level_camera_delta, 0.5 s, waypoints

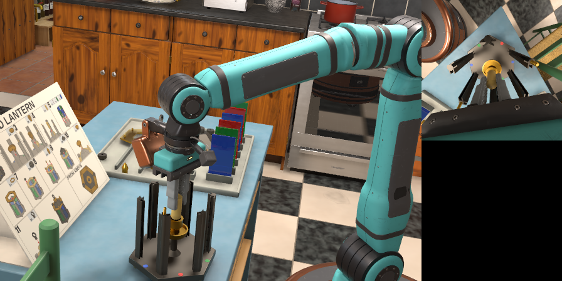R -21 574 1004, 0 100 0, -60 0 -80, 20. Camera 731, 3 39 92, 100 -8 0

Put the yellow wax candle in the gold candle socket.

R500513500500500500480
